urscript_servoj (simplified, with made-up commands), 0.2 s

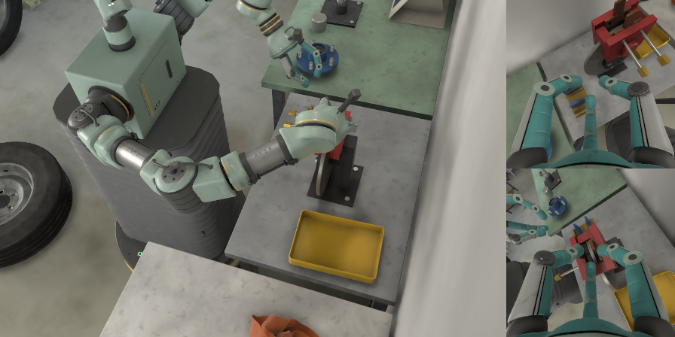R joints 106 25 -87 65 -71 88 -107, 594 -22 292, -2 73 -69, 51 -58 -63, 25, tips 0 -21 147, 18 10 147, -18 10 147. L joints 133 44 -110 135 -128 73 -10, 483 124 262, 68 -24 -69, -9 -96 25, 30, tips 0 23 147, 20 -12 146, -20 -12 147. Torso joints 264. Base. Camera 765 -789 1217, -27 51 -82, 93 37 -7
right: servoj([1.8433, 0.4440, -1.5194, 1.1320, -1.2454, 1.5332, -1.8620])
right: rq_move(210)
right: set_thumb([0.000, -0.021, 0.147])
right: set_index([0.018, 0.010, 0.147])
right: set_middle([-0.018, 0.010, 0.147])
left: servoj([2.3176, 0.7655, -1.9259, 2.3574, -2.2302, 1.2717, -0.1748])
left: rq_move(201)
left: set_thumb([0.000, 0.023, 0.147])
left: set_index([0.020, -0.012, 0.146])
left: set_middle([-0.020, -0.012, 0.147])
set_torso([0.264])
set_base([0.000, 0.000, 0.0000])

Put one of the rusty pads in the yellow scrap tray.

right: servoj([1.8391, 0.4367, -1.5187, 1.1097, -1.2413, 1.5493, -1.8922])
left: rq_move(200)
left: set_index([0.021, -0.012, 0.146])
set_base([0.000, 0.000, -0.0003])
